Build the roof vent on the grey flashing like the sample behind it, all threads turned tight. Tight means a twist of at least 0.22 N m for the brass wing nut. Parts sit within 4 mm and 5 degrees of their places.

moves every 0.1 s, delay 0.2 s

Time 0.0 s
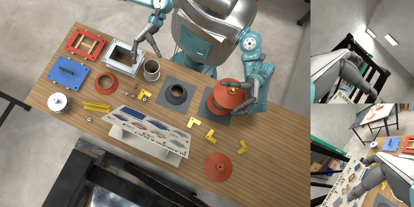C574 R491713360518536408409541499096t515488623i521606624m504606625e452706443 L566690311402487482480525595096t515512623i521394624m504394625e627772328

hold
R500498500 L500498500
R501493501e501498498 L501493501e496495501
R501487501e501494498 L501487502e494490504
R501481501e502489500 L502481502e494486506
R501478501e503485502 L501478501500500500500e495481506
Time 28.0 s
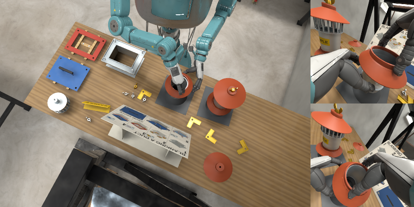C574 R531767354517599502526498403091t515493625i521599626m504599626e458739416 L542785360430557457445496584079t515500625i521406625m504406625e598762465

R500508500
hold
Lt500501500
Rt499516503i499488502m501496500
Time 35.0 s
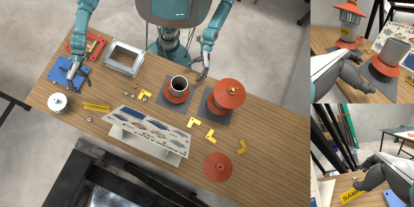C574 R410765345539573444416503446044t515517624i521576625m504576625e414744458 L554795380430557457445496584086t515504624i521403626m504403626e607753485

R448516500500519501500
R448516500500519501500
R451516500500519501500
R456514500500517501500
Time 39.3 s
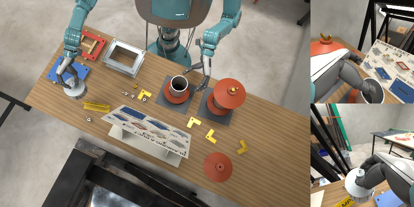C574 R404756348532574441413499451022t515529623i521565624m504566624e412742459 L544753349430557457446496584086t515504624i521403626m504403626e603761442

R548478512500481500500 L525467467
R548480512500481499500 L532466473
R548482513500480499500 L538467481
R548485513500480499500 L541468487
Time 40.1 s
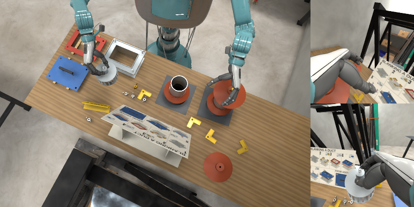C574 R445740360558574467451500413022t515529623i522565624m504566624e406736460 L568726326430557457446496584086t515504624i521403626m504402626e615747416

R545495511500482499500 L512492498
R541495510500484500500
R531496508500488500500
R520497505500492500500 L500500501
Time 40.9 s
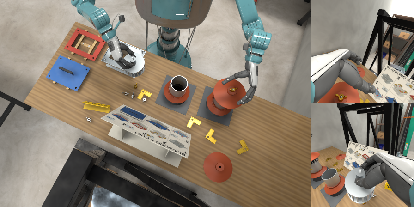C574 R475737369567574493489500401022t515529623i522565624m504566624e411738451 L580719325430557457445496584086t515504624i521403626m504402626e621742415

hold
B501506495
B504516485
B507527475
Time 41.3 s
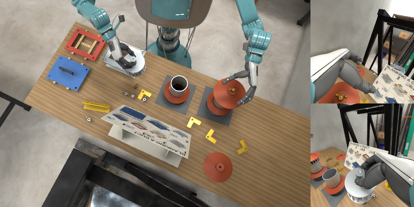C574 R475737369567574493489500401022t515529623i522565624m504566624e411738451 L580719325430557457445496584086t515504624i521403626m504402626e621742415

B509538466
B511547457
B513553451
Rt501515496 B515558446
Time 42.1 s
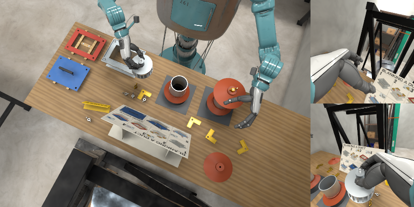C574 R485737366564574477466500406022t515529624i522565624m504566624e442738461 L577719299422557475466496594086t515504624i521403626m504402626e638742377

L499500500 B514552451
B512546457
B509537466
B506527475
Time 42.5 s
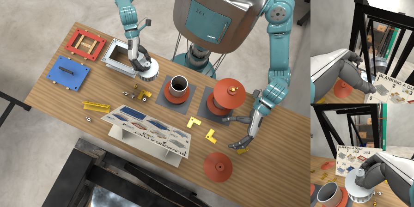C574 R492737363559574467451500413022t515529624i522565624m504566624e465738463 L571719281419557488482496598086t515504624i521403626m504402626e644742348

B504516484
hold
hold
hold
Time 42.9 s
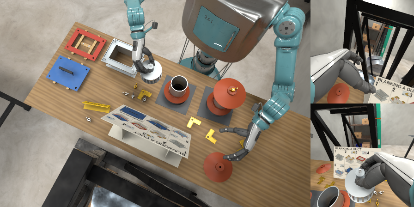C574 R495737360556574463444500417022t515529624i522565624m504566624e476738463 L568719273418557495490496599086t515504624i521403626m504402626e645742333

hold
hold
hold
hold
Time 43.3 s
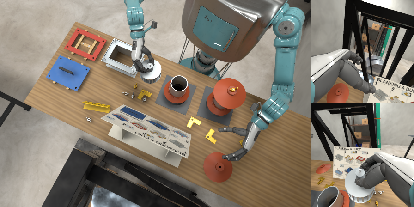C574 R494737361556574462444500417022t515529624i522565624m504566624e476738463 L567719273418557495491496599086t515504624i521403626m504402626e645742334

hold
hold
hold
Lt500501500i499498500m500507499
Lt500504500i497496499m500526491
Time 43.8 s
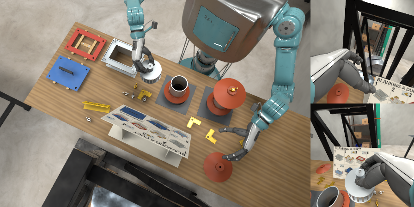C574 R495737361556574462444500417022t515529624i522565624m504566624e476738463 L567719273418557495491496599086t515504624i521403626m504402626e645742334

Lt500507499i496494498m501546472
Lt500507499i496494498m502543459
Lm502525460
hold
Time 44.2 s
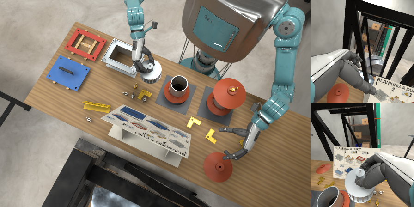C574 R495737361556574462444500417022t515529624i522565624m504566624e476738463 L567719273418557495491496599077t515508624i518399625m504432615e645742334

Lm500501491
Lm500500497
hold
R504500499500499500500 L502505499t500491501i499512502
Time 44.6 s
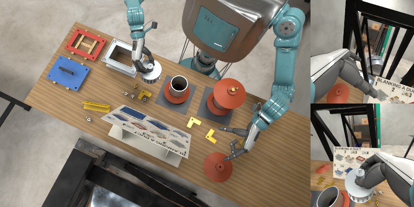C574 R495737361556574462444500417022t515529624i522565624m504566624e476738463 L567719273418557495491496599071t515512623i516395623m506456576e645742334

R512500497500497500500 L505515496500500498500t500485501i499517502
R524500494500493500500 L509527492500501497500t500485501i500516501
R537501491500490500500 L514539488499501496500t500488500i500512500
R547502489500487500500 L516547486499501495500t500489500i500505500
R551502488500486500500 L517550486499501494500t500494500i500505500
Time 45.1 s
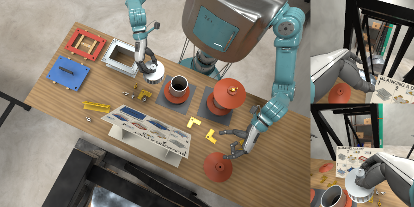C574 R500737360558574465448500414022t515529624i522565624m504566624e477739461 L569725271420559495491496600050t515499624i515410625m506456574e647744336

R549502488500486500500 L517550486500501494500t500499500i500501500
R543502489500488500500 L517551485500500494500t500494500i500508500m500500499
R533505492500491500500 L517551485499500495500t500499500i500501500m501500500
R519512496500495500500 L517551486499501495500t500495500i500505500
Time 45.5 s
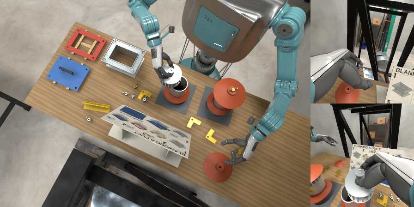C574 R521738356563574477466501406022t515529624i522565624m504566624e480742449 L576746265425566496493497600038t515490624i515417625m506456574e653747342

R508514498500498500500i499490497m501496499 L517550487499501494500t500501500i500498500m500500501
L516549486499501494500
R500502500 L516550486500501494500
L517550485500500494500
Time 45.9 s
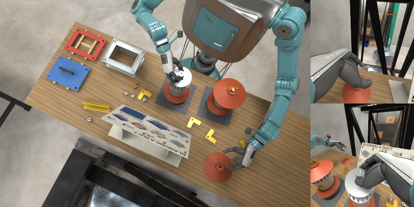C574 R530742354565574483474500403022t515529624i521565624m504566625e484745445 L584768259430571496494499600032t515486624i515421625m507456574e656748346

L515544487499500495500
L511533491499500496500
L507520494
L503509497500500499500
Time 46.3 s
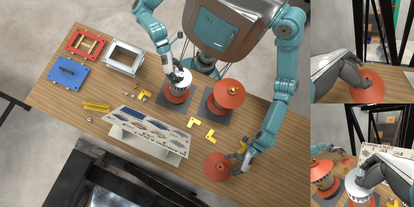C574 R531743354565574483474501403022t515529624i521565624m505566625e484745445 L591789254436577497495500600035t515488624i515419625m506456575e654748344

hold
hold
hold
hold
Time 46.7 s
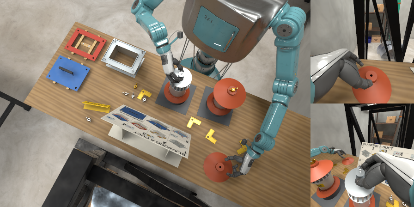C574 R530743354565574483474501403022t515529624i521565624m505566625e484745445 L593795252437578497495500600035t515488624i515419625m506456575e652747343

R501500501501500502500
R502502501502500504500
R502505501
R501507500
R500510500
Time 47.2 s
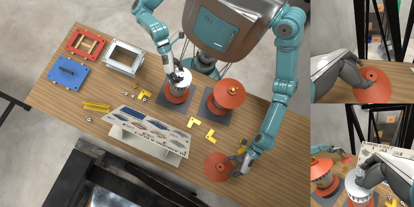C574 R531744354562577484474501403022t515529624i521565624m505566625e484744444 L593794252437578497495500600035t515488624i515419625m506456575e652747343

R500511500
R500513500
R500513500
R500509500
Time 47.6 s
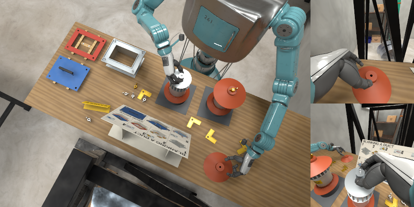C574 R531748354562577484474501403022t515529624i521565624m505566625e485746446 L593794252437578497495500600035t515488624i515419625m506456575e652747343

hold
hold
hold
R500500500500501500500t501507498i500495498m500498499 L495507500
Rt501500500i500499500m500499500 L490514500
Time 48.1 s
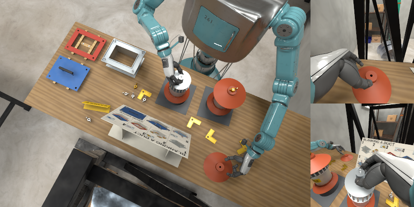C574 R531751354562577485474501403022t515529624i521565624m505566625e486747447 L593794252437578497495500600035t515488624i515419625m506456575e652747343

R500500501500501500500t500499500i500501500m500501500 L487518500
Rt500499500i500502500m500502500 L488518501
R500500500t500498500i500502500m500503500 L491515500500499500500
R499499500t500497500i500502500m500503500 L494513500t500497500i500503500
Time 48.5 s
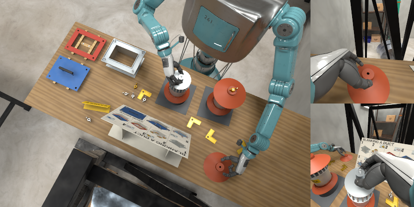C574 R531751354562577484473501404025t515527624i521566625m505567625e486747448 L589800252437578497495500600035t515488624i515419625m506456575e648748342

R495493501t500491500i500509500m500508500 L497507500t500491500i500508500
R491486503t500490500i500509500m500509500 L499502500500501500500t500488500i500512500
R487478504500499500500i500508500 Lt500499500i500502500
R486471504 Lt501494499i501507499m500500498
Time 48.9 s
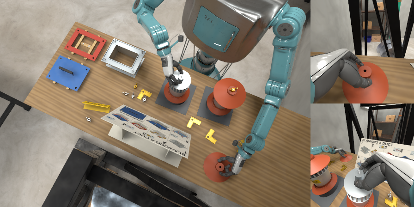C574 R530749354562577483473501404037t515521624i521573625m505573625e485747448 L586805252437578497494500600027t515483625i515424626m506456575e644749342

R489466502 Lt501487497i501512497m500500497
R494464501500499500500t500499501i500501501 Lt501483496i502516496m500500497
R498470500 Lm500500497
R500479500 Lt502483496i502517496m500500497
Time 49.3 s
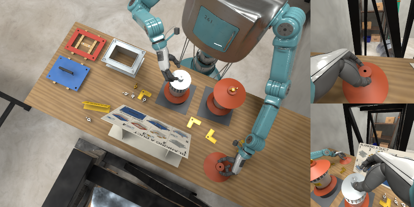C574 R525737355562577484474501403048t515516624i521578625m505578625e480741445 L586804252437578497495500600024t515480624i515427625m506456572e644749341

R500490500 Lm500500497
R500497500 Lm500500497
hold
Lm500500497
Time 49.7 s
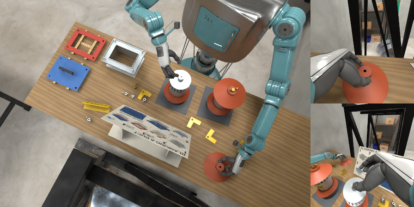C574 R524729356562577485475501403048t515515625i521579626m505578625e478737440 L587804252437578497495500600023t515480624i516427625m506456569e644749341

L500499500
L500490500m500500497
L501478501
L504466504500499500500
L506459508m500499498
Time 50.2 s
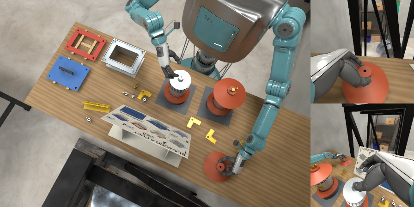C574 R524729355562577485475501403048t515515625i521579626m505578625e478737440 L586802252437578497495500600023t515480624i516427625m506456565e645749342

L508453512500498500500
L511448515500498500500
L512446517500498500500
L512446517500498500500e525490503
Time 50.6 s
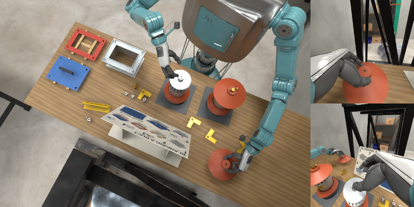C574 R524729356562577485475501403048t515515625i521579626m505578625e478737440 L589784256438578495493500600024t515480624i516427625m506455563e653749345

L511446517500498501500
L511446516500498501500
L512446517
L512446517501499500500
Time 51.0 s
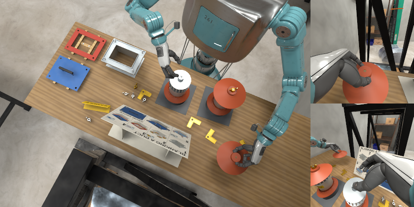C574 R524729356562577485475501403048t515515625i521579626m505578625e478737440 L594764262438578493489500599024t515480624i516427625m506455562e663745348

L511446517501498500500
L511446516500498500500
L512446516500498500500
L511448516
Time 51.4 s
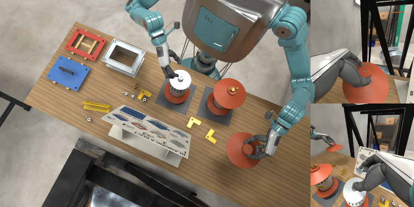C574 R525729356562577485475501403048t515515625i521579626m505578625e478737440 L599741270438578491486500599024t515480624i516427625m506455562e669740345

L509458513500499500500
L506470509500499500500
L503484504
hold
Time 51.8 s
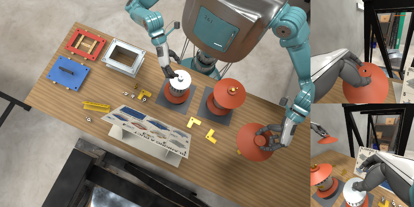C574 R524729356562577485475501403048t515515625i521579626m505578625e478737440 L603719277439578489483501599024t515480624i516427625m506455562e672732340

hold
hold
B500498501
B500492502
B499484504
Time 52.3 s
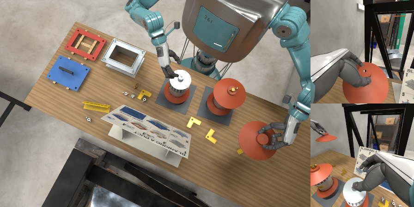C574 R524729356562577485475501403048t515515625i521579626m505578625e478737440 L604717277439578489483500599024t515480624i516427625m506455562e673730338

B499475506
B499467509
B499460511
B498453512
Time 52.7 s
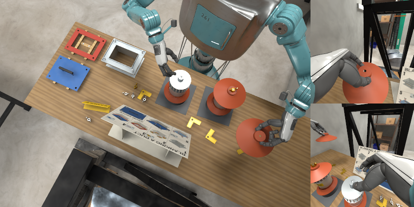C574 R521729359562577485476501403048t515515625i521579626m505578625e472737443 L601717281439578489482500598024t515480624i516427625m506455562e669730344

B498447514
B498442515
B498439516
B499435517
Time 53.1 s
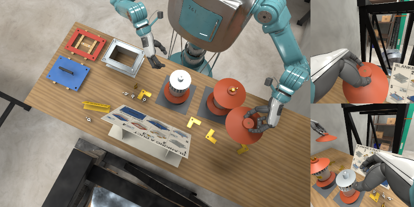C574 R507729369563577488479501402048t515515625i521579626m505578625e456737451 L591717295439578486478500598024t515480624i516427625m506455562e656730359

B499433518
B498432519
B498431519
B498432518
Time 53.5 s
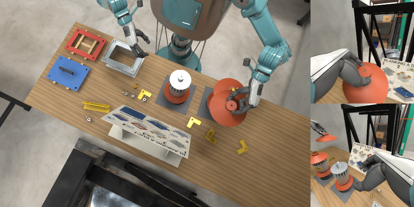C574 R488729382563577491485501401048t515515625i521579626m505578625e432737462 L575717313440578483473500596024t515480624i516427625m506455562e637730381

B498434517
B498437517
B499441516
L501500500 B499446514
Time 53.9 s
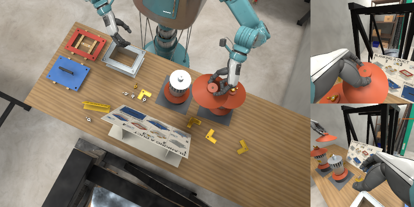C574 R467729396564577495490501400048t515515625i521579626m505578625e407737472 L557717331441578480468501595024t515480624i516427625m506455562e616730402

B499452513
B498459511
Lt503483497 B498466509
B499473507
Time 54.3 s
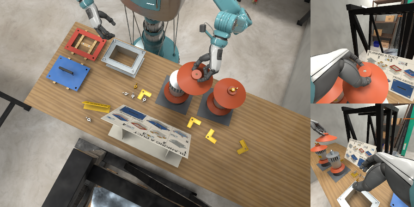C574 R449729405564577497495501400048t515515625i521579626m505578625e386737479 L543716345442578477464501593024t515480624i516427625m506455562e598730419

B500481505
B500489503
hold
hold
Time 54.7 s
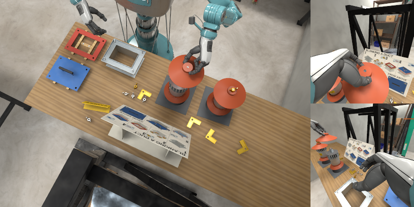C574 R440729410564577499497501400048t515515625i521579626m505578625e375737482 L535716352443578476461501592023t517480624i516427625m506455562e588730427

hold
hold
hold
Lt500483496
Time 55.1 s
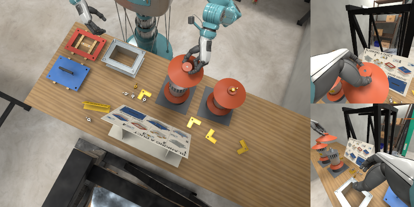C574 R440729410564577499497501400048t515515625i521579626m505578625e374737482 L535717352443578476461500592023t517480624i516427625m506455562e588730427

hold
hold
hold
L499508501500502500500
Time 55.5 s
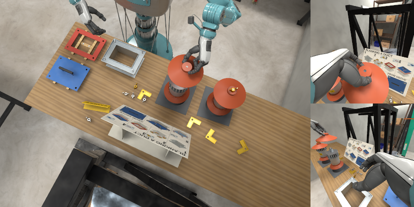C574 R439729410564577499497501400048t515515625i521579626m505578625e374737482 L535717352443578476461500592023t516480624i516427625m506455562e588730427

L497517503500505500500
L496526504500508500500
L495531504500509501500
L497529503500506501500
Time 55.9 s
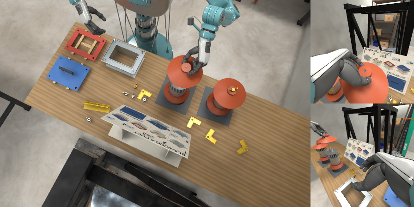C574 R439729410564577499497501400048t515515625i521579626m505578625e374737482 L534720353442578478464500593023t516480624i516427625m506455562e587732429

L498523501500503500500
L499512500
L500504500
hold
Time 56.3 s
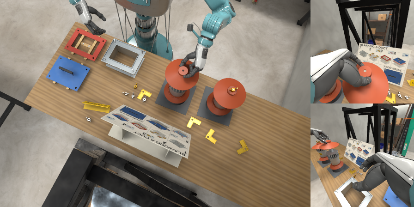C574 R439729410564577499497501400048t515515625i521579626m505578625e374737482 L532731354439578483473500596023t516480624i516427625m506455562e585739436

hold
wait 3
L500508501
L500517501
L500522501500500499500
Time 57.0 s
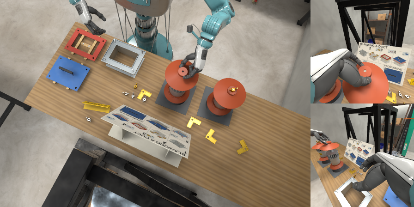C574 R439729410564577499497501400048t515515625i521579626m505578625e374737482 L532733354440578483473500596023t516480624i516427625m506455562e585739437

L500522500499500499500
L500518500
L500514501
L500513500
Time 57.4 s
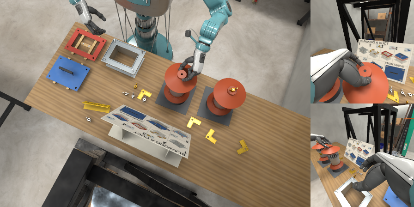C574 R439729410564577499497501400048t515515625i521579626m505578625e374737482 L532742354440578483474501596023t516480624i516427625m506455562e583743442

L500514500
L500509500
hold
hold
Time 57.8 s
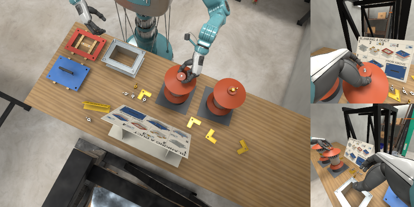C574 R439729410564577499497501400048t515515625i521579626m505578625e374737482 L532748354440578483474501596023t516480624i516427625m506455562e582745445

L500500500500501500500t500488498i501513498
Lt500496499i500504499
L500500500500501500500t500501500i500499500
Lt500501500i500499500
Lt500502500i500498500
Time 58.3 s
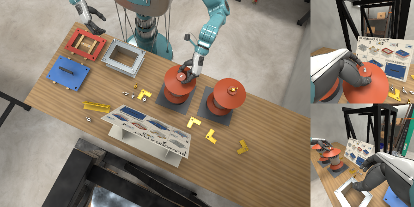C574 R439729410564577499497501400048t515515625i521579626m505578625e374737482 L532748354440578483474501597024t516480624i516427625m506455562e582745445

L501499500t500502500i500498500
L505493501t500506500i500495500m500501502
L509486503t500507500i500494500m500501506
L513478504500499500500m500500507
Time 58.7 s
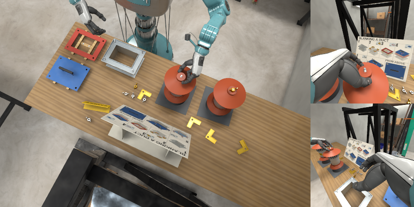C574 R439729410564577499497501400048t515515625i521579626m505578625e374737482 L533748354440578483475501597028t516483624i515424625m506455562e582745445

L514471504t499502500m500500506
L510465503501499501500m500500506
L505464501501500502500
L502471500500500502500
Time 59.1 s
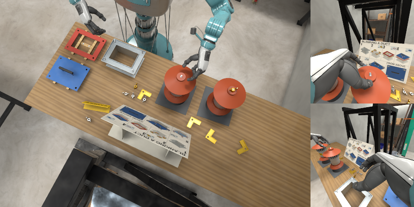C574 R439729410564577499497501400048t515515625i521579626m505578625e374737482 L538737356440578483474501597036t515489624i515418625m506456570e585742444

L501480500m500500501
L500489500500500501500
Lm500500501
hold
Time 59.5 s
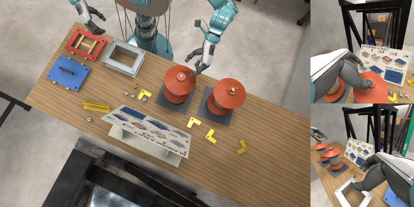C574 R439729410564577499497501400048t515515625i521579626m505578625e374737482 L539727356439577483473500596036t515489624i515418625m506456573e588737439

hold
Lt500501500i500498500
Lt500506501i502492501m499499511
Lt500514501i504488502m498487534
Lt500519499i506481499m499457547
Lt500517498i506487499m501443537
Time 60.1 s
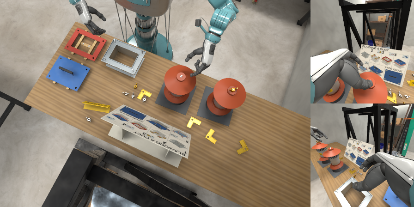C574 R439729410564577499497501400048t515515625i521579626m505578625e374737482 L539726356438577483474500596037t515489624i515417625m506456575e588736438

Li505490498m502453516
Lm502475502
hold
hold
